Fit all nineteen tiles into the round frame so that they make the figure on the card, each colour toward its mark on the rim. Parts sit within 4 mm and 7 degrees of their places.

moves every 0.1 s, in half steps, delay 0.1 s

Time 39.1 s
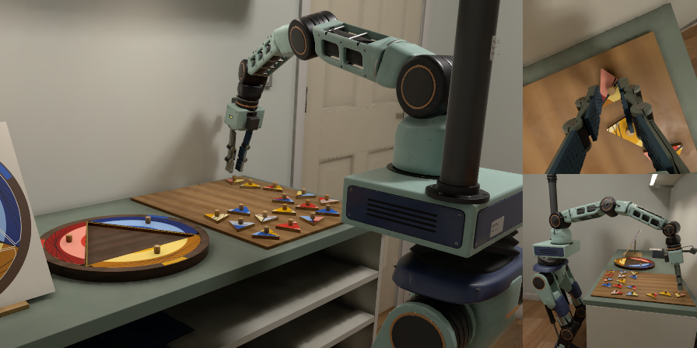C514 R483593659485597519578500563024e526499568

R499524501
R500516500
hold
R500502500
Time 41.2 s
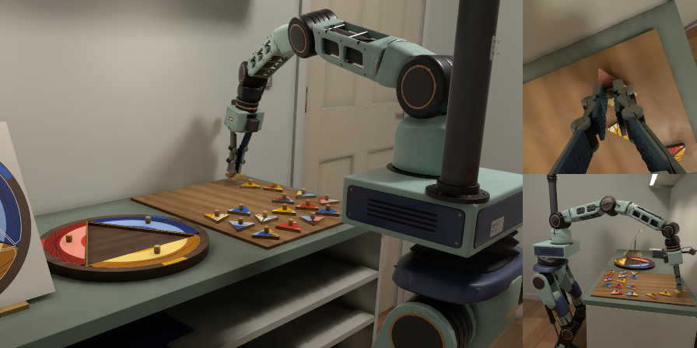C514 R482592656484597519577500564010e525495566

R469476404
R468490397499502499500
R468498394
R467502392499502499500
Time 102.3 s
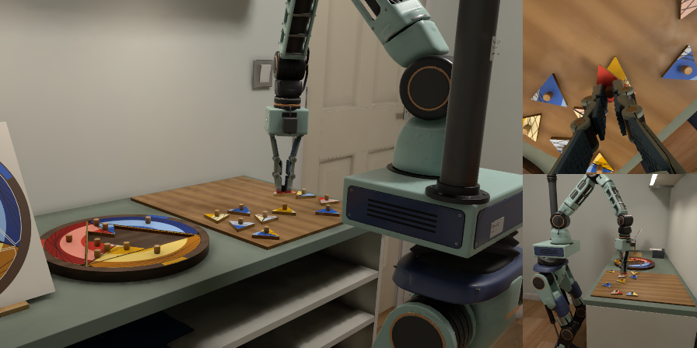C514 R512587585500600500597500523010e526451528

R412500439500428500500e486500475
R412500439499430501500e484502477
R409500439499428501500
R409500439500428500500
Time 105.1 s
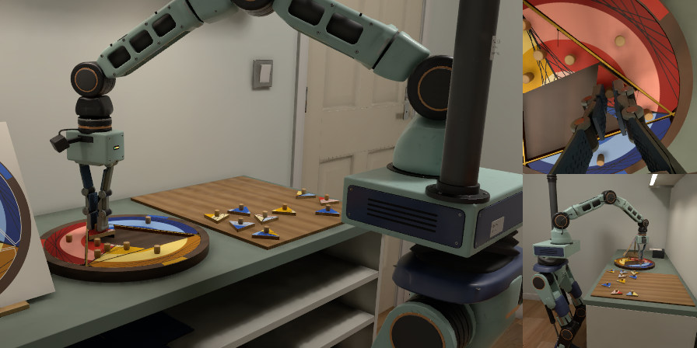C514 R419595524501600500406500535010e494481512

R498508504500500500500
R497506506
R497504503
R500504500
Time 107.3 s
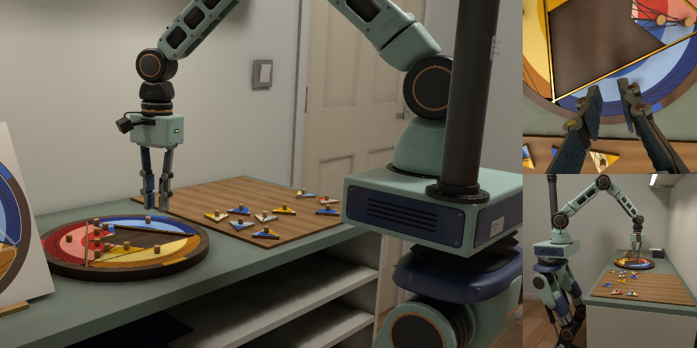C514 R449587540500600501410499543024e512459520

R600500553499508499500
R598500551500508497500e545472513
R597500550500508497500
R595500551500508500500
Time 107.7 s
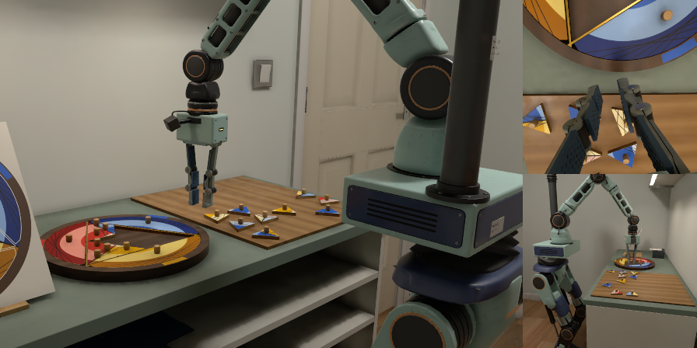C514 R471587551500600500412500548024e523451525

R600500553500508500500
R600500553500508497500
R598500551500508497500
R598500551500508500500
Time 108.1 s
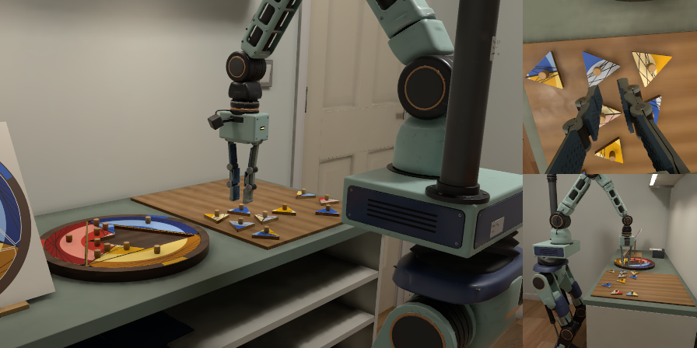C514 R495587563500600500416500554024e537446531

R598500551500508500500
R598500551501510499500
R597500550501510499500
R598502551500508497500
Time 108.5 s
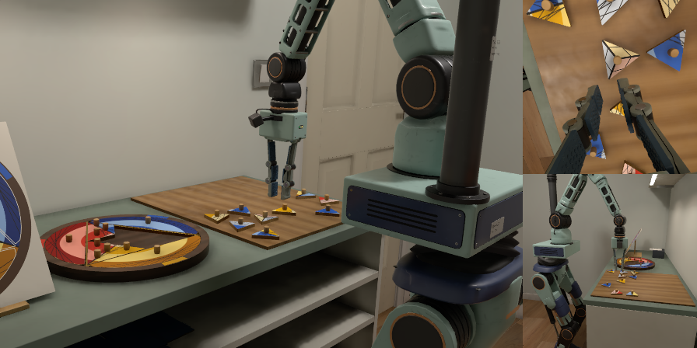C514 R514587573499600500419499559024e546444534

R595502551499506499500
R589504546500506500500
R575506537501506499500e525504518
R554510526501504499500e511506515
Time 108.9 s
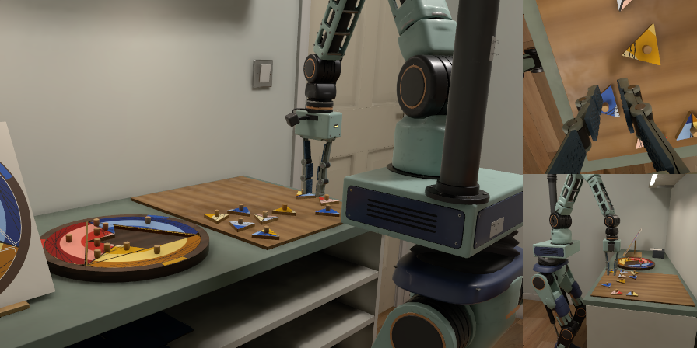C514 R537588585499600500423500564024e557444541

R529514517e505508514
R512512508501502499500e501508510
hold
R500500500
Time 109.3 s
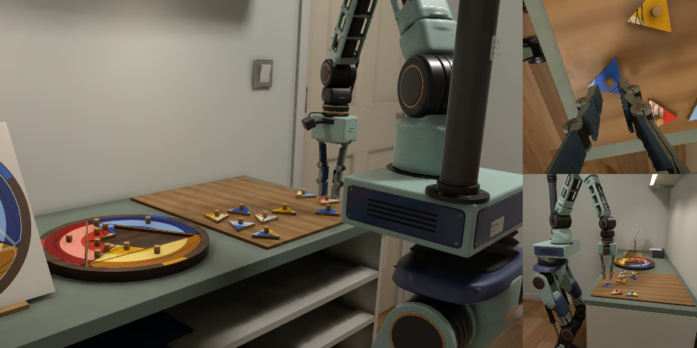C514 R543590588499600500424500565024e558445543

hold
hold
R500510500
R500522497
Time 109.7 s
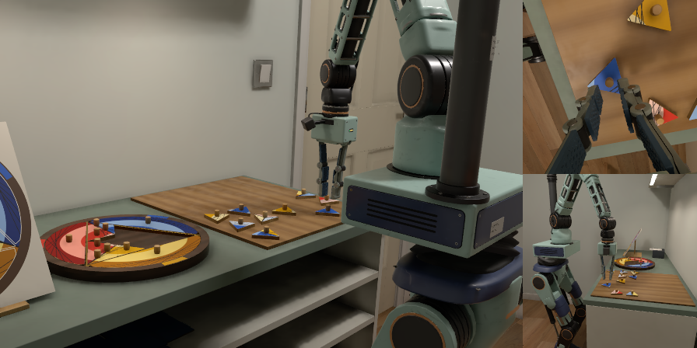C514 R543590588500600500424500565024e558445543

R500530500
R500532500
R500526500
R500516500
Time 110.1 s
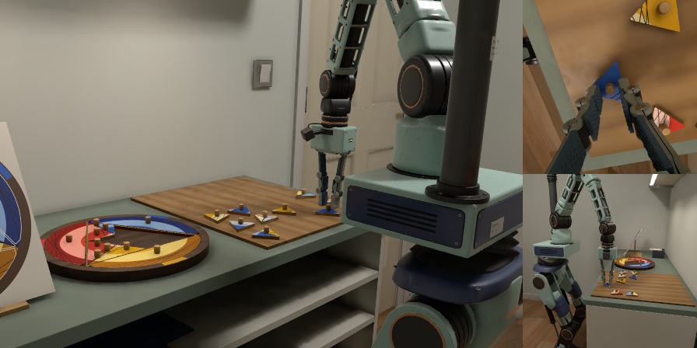C514 R543597588500600500424500565024e557449547

R500506500500500500500
hold
R500500500500500500483
R500500500
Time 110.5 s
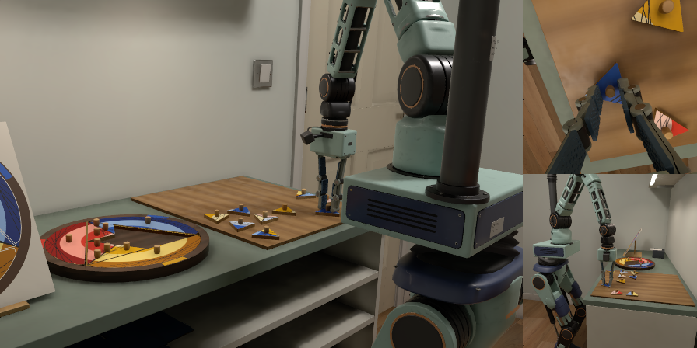C514 R543598587500600500424500565024e556450549

hold
hold
hold
hold
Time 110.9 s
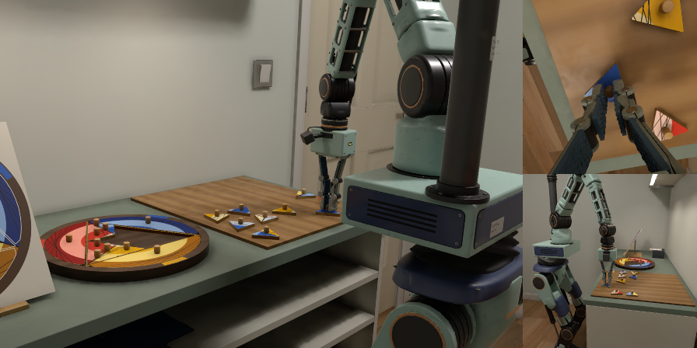C514 R543598587500600500424500565010e556450549

R500500500500500500496
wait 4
R500486500
R496470498500502500500
R478456488500514500500
R456450478500530500500
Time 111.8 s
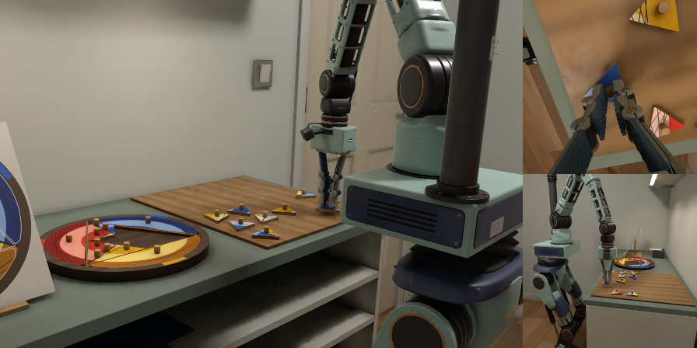C514 R543595587500600500425500566010e557448546

R436462469499548499500
R422478463497562500500
R415492461499568501500
R415498461500570500500
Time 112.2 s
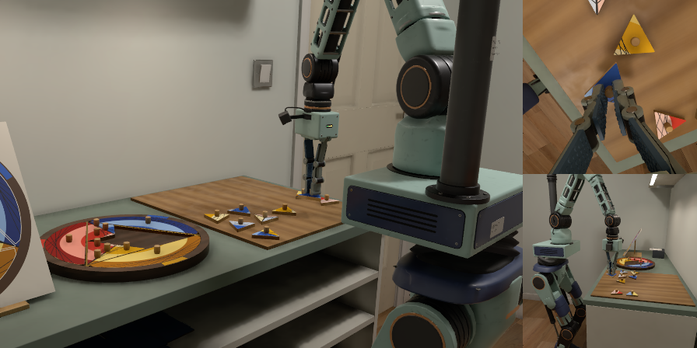C514 R530587581500600500452500588010e549444536

R415500461500570500500
R414500459499570501500
R417500460499568501500e442510461
R414500459500570503500
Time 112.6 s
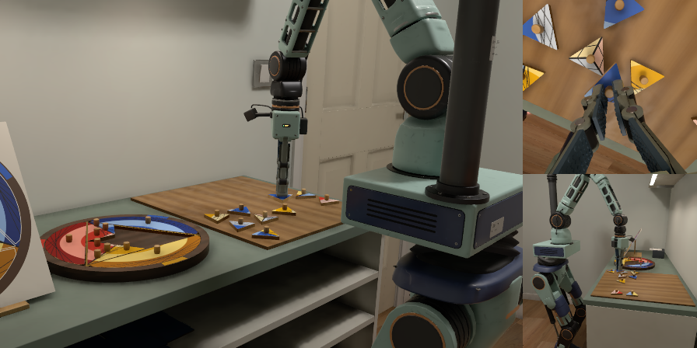C514 R511586573501600500503500600010e537445528

R414500459501570501500
R415500461500570500500
R417500460499570501500
R417500460499570501500
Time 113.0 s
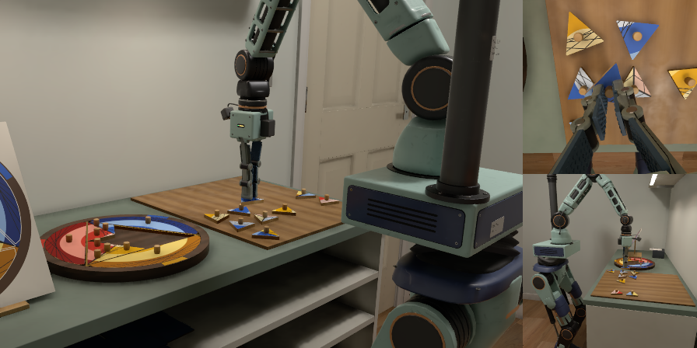C514 R492586564501600500554499584010e524448518

R417500460499570501500
R414500459499570501500
R415500461501570501500
R415500461500572500500
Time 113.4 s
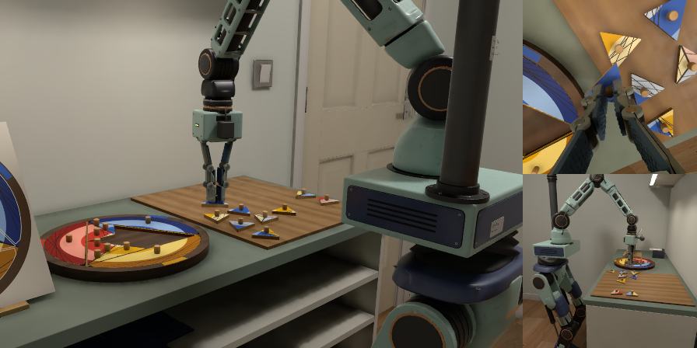C514 R471586554500600500592500538010e511455506

R417500460499570501500
R414502459499570501500e457544447
R417502460500570500500e458548449
R417502460501570501500
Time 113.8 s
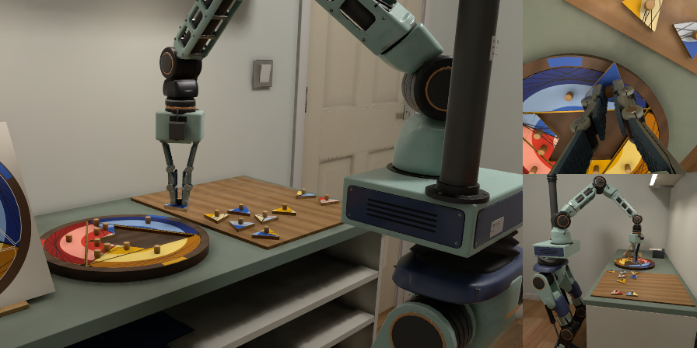C514 R455586547500600499600499492010e504462498

R418504461501568501500
R421510461499566501500
R433520469499554501500
R450528478500538503500
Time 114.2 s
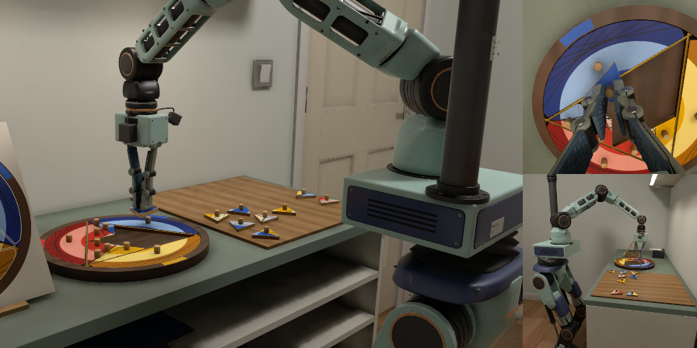C514 R435588537501600500580499440010e494477489

R472528487500520503500
R490522495
R497512500
hold
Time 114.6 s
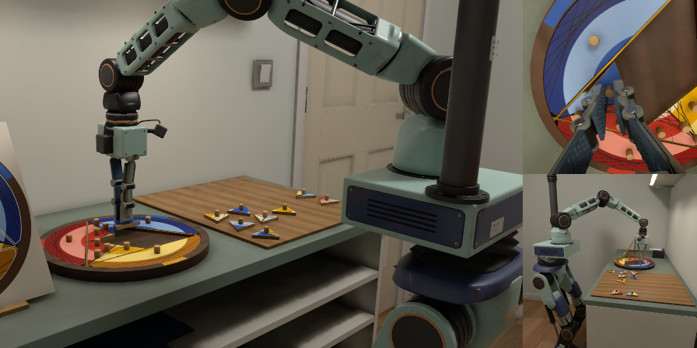C514 R429594535500600500571500430010e492482488

hold
hold
R501500499501506499500
R501502499501512499500
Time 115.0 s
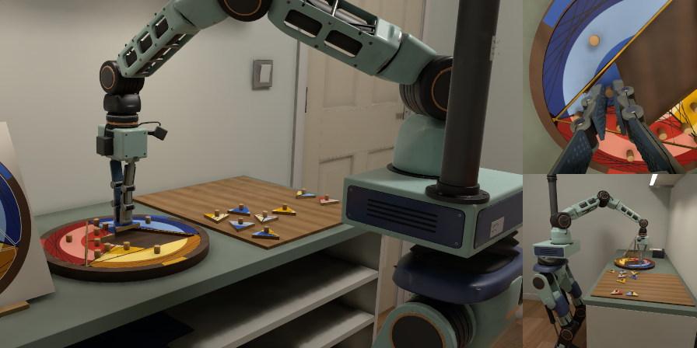C514 R429594535500600500571500429010e492481488

R501504499
R501506501
R500508500
R500510500
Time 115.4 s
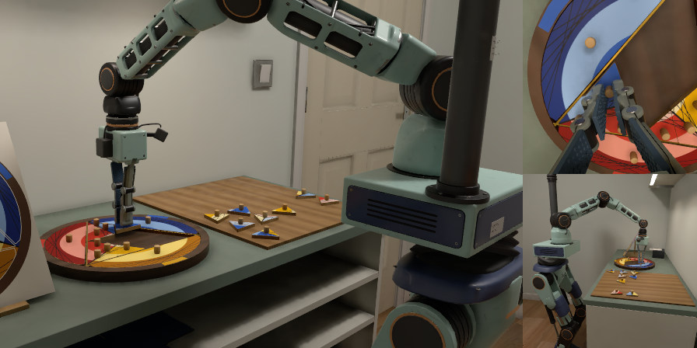C514 R430595535500600500567500426010e491482488

R497510503
R496508504
R497506503
hold
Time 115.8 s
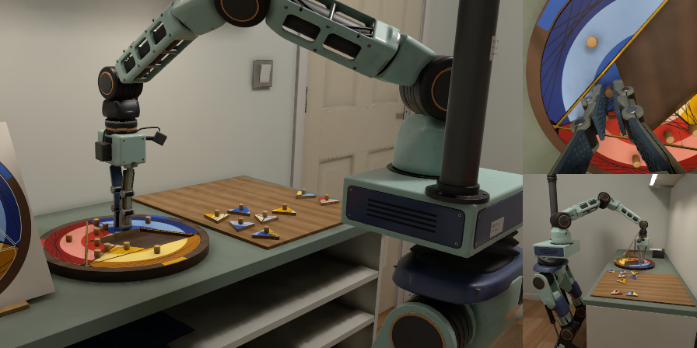C514 R429597535500600500567500426010e491484488

hold
R500500500500502500513
hold
hold
hold
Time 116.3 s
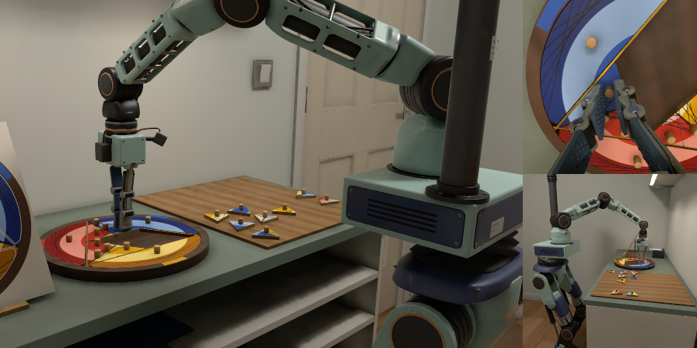C514 R429597535500600500567500425023e491484488

R500498500
R501486501
R505474506
R525462521500498500500
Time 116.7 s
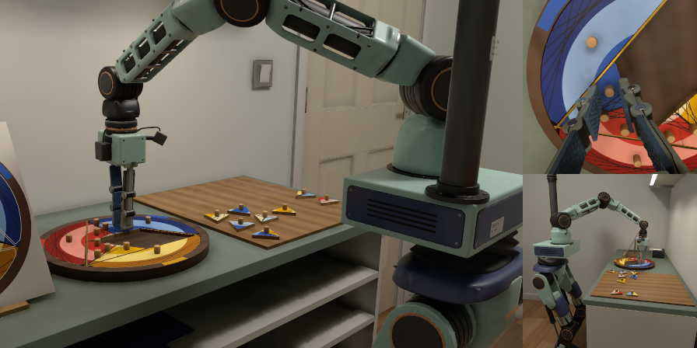C514 R429595536500600500567500425024e491482488

R545458540500496500500
R564468558500494500500e520460519
R575486570499494499500
R579496574499494499500
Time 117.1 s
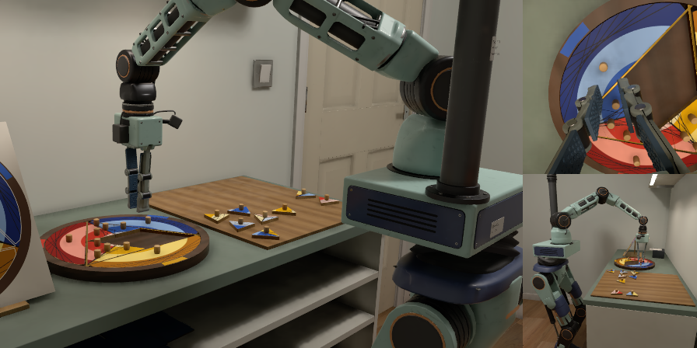C514 R440588545500600500569500428024e496473493

R580498573501492499500
R580500573501492499500
R580500573500494500500
R582500574500494500500
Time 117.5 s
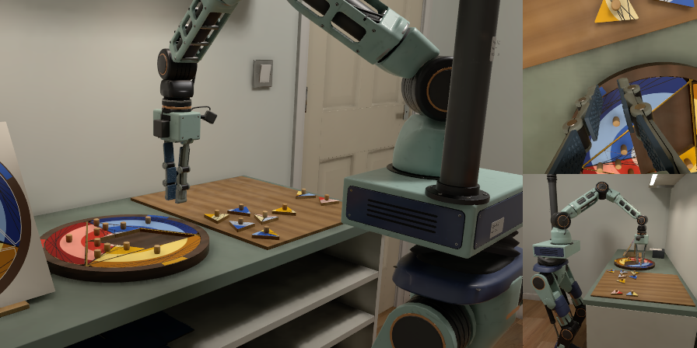C514 R458587561500600500573500432024e501467503

R580500573501492499500e516488545
R580500573500492497500e515492546
R579500574501494499500e518492552
R580500576500494500500e522494553
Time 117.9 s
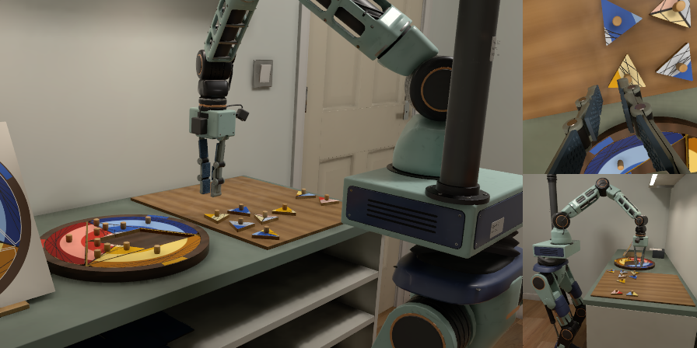C514 R476587578500600500577500436024e505464514

R579500571500494500500
R580500573501494499500
R580500573501492499500
R580500573500492500500
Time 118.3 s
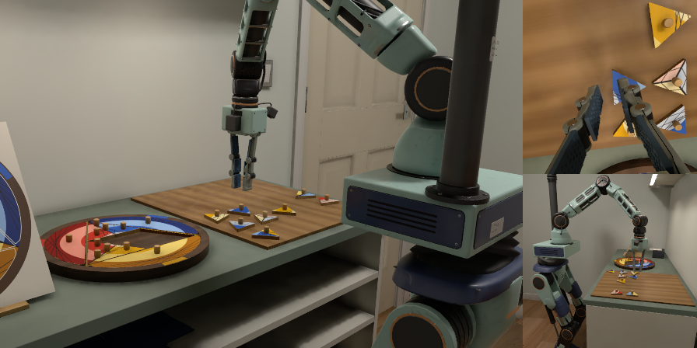C514 R492587592500600500579500439024e509464523

R580500573500494500500
R580500573501494499500
R580500573501494499500
R579500571500494500500
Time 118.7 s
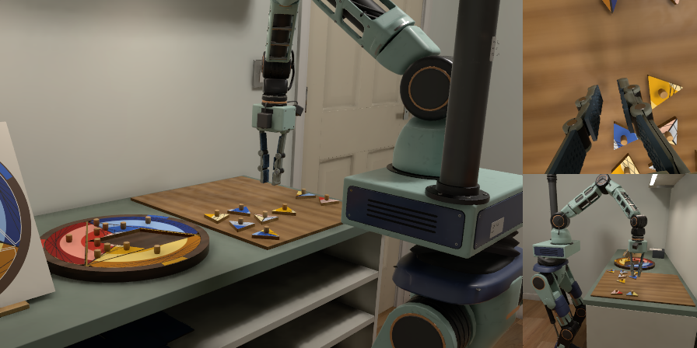C514 R512587609500600500583500444024e518465540

R576502571500494500500e529520555
R565506560501494499500e522522545
R550508546501494499500e521518535
R531512528e514514525
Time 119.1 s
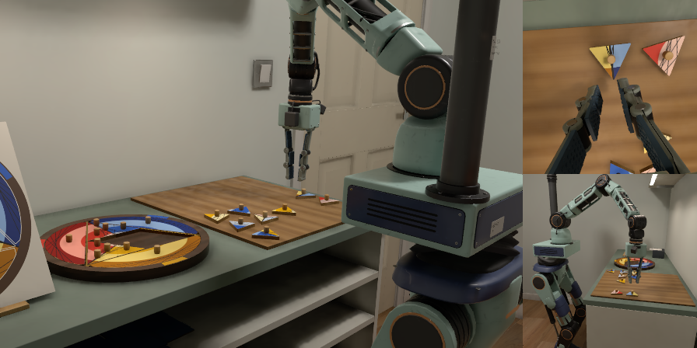C514 R528588623500600499586499448024e524470551

R516512515e507510513
R505508506e501506504
Re499500499
hold
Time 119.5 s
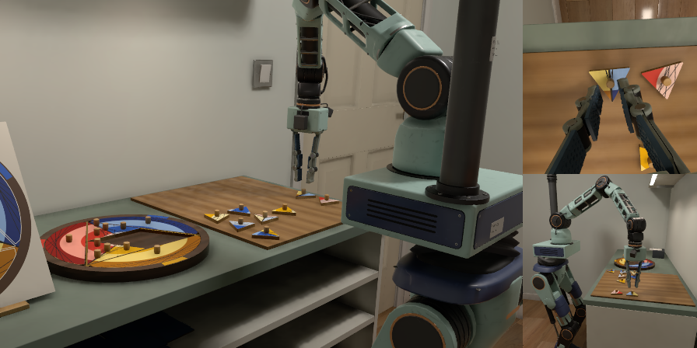C514 R531590626500600500586500449024e525472553

hold
R500512497
R502522496
R501530499
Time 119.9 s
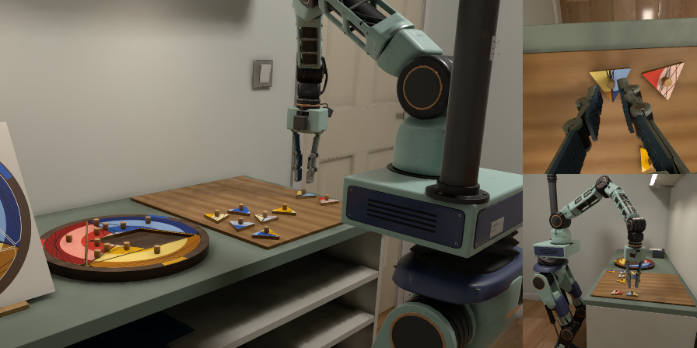C514 R531592626500600500586500449024e525472553

R500532500
R500526500
R500516500
R501506501
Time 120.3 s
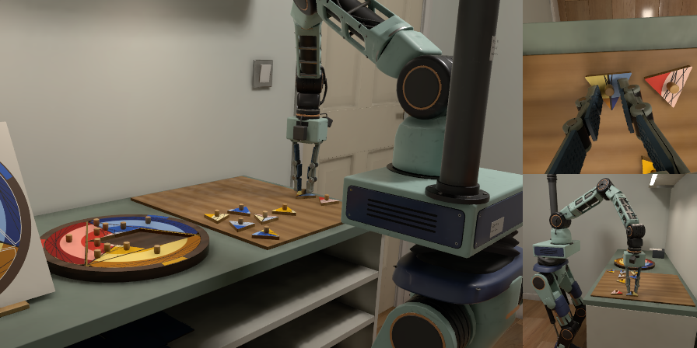C514 R531598626500600500586499449024e524475555

hold
R500500500
R499500499500500500483
hold
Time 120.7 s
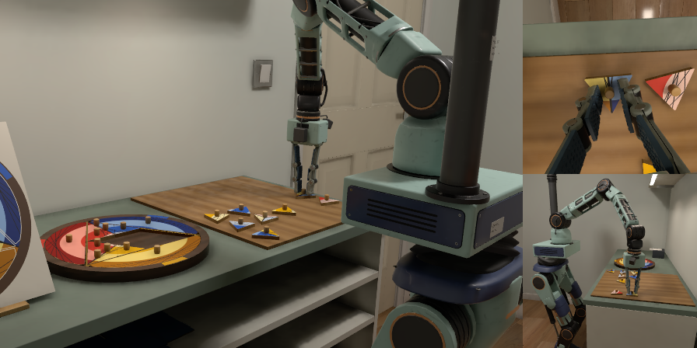C514 R531598626500600500586500449024e524475555

R500500500
hold
hold
hold
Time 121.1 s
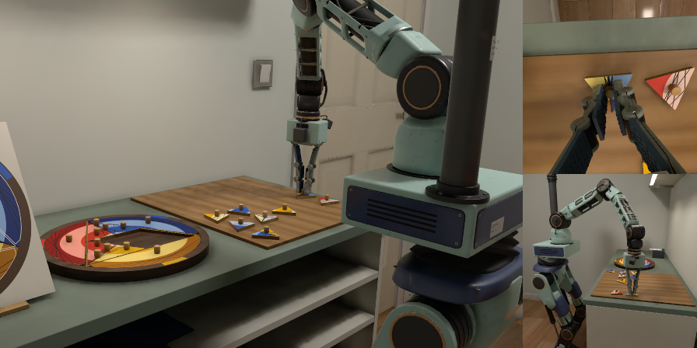C514 R531598626500600500586500449010e524475555

R500500500500500500496
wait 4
R500486500
R497470497500498500500
R485454478500488500500
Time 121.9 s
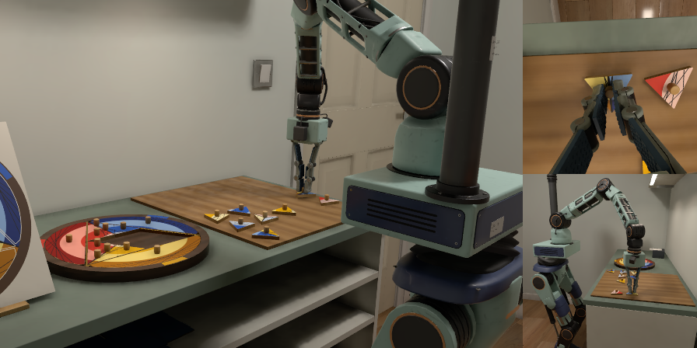C514 R531595626500600500586500450010e525473554

R472450458500474500500
R453460437500456500500
R441478421499440499500
R436492412499434499500
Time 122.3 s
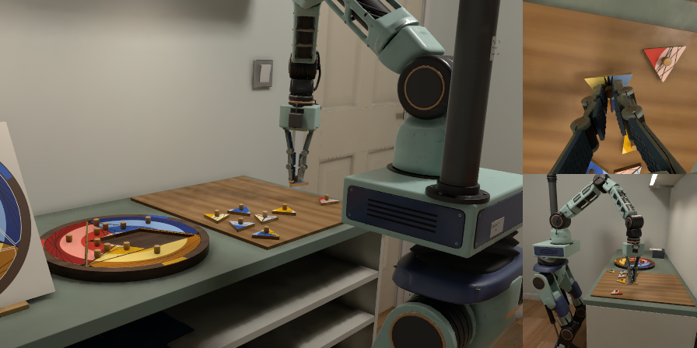C514 R523587615500600501596500473010e525465546

R436498412499434499500e491466446
R437500411499434499500e492472450
R435500411499432501500e496472455
R436500412499432501500e499476457
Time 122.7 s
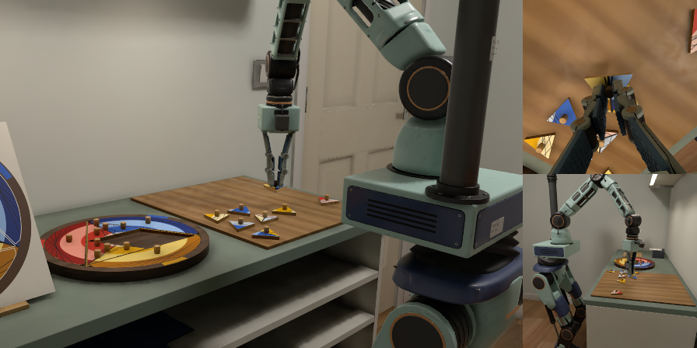C514 R507587593500600501595500531010e523455531

R436500412499434499500
R436500412499434499500
R436500412500432500500
R437500411499432501500
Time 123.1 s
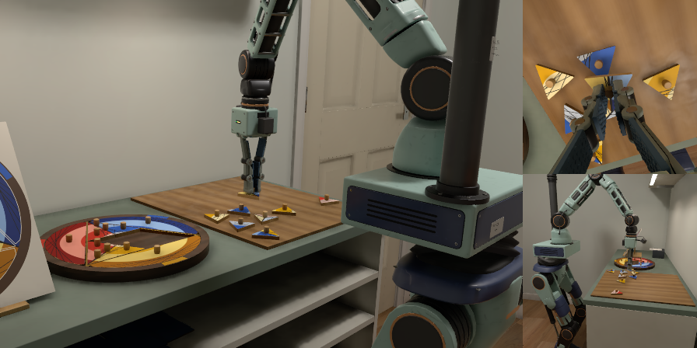C514 R493587574501600501567499574010e522451522

R435498411499434501500
R437500411500434500500
R436500412500432500500
R436500412499434501500
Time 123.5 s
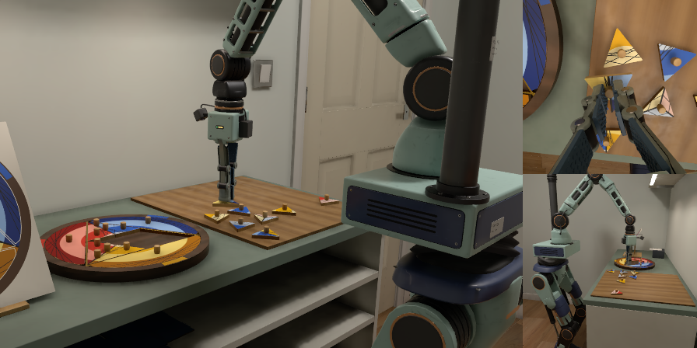C514 R478586554500600501521499598010e521450515

R436500412499434501500
R437504414500434500500
R439510415500436500500
R451522431499452501500e471518478
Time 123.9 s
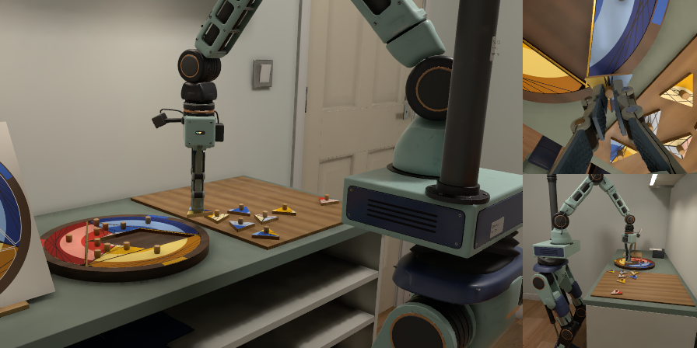C514 R465587537500600500476500597010e518450511

R465528450499468501500e471520483
R481528474499482501500e479518498
R492522491e487514504
R499512499e494506503
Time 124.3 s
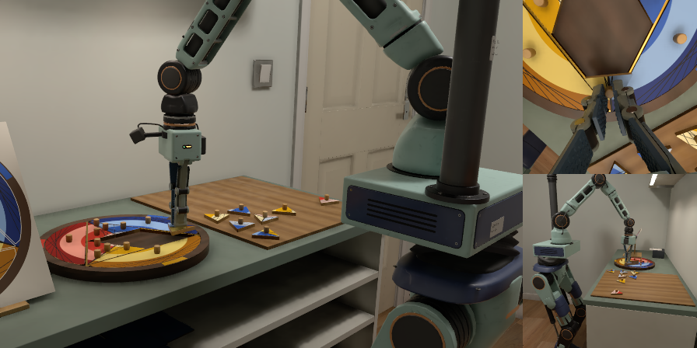C514 R459593528500600500456500590010e512455508

Re499502501
hold
R500500500
R500500500501500499500
R500504497
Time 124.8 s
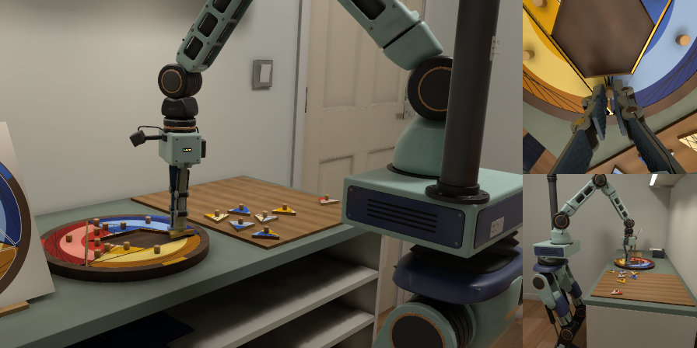C514 R459594528500600500456500590010e511456508

R499506496
R500510497
R501512499
R504510502
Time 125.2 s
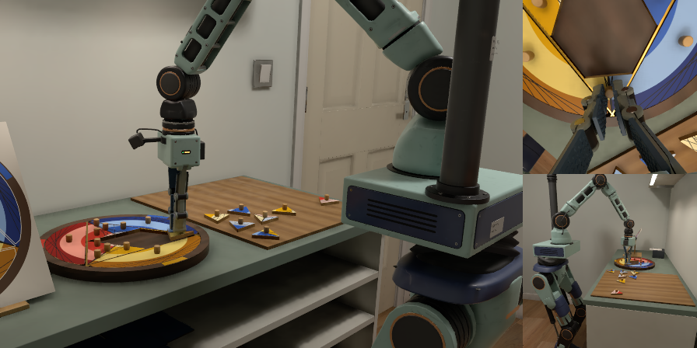C514 R459595528500600500456500590010e510456508

R506508503
hold
R501502499
R500502500
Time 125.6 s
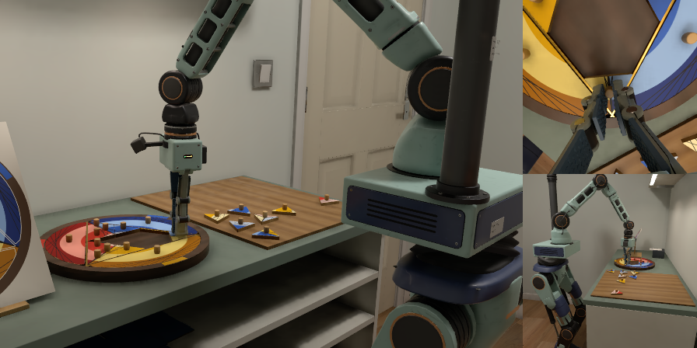C514 R460597528500600500456500590010e510457508

hold
hold
R500502500500500500513
hold
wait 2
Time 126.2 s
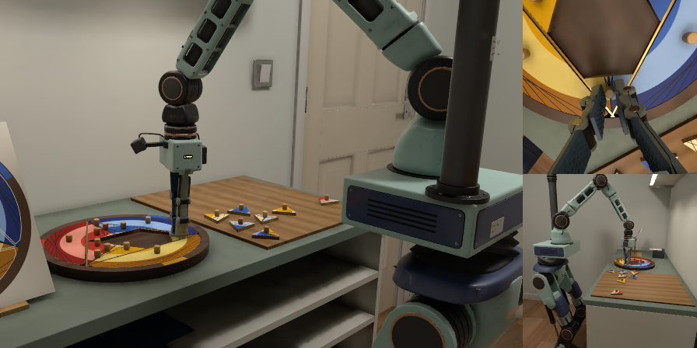C514 R460597528500600500456500590024e510457508

R500492500
R503482500
R514470503
R536458510500498500500
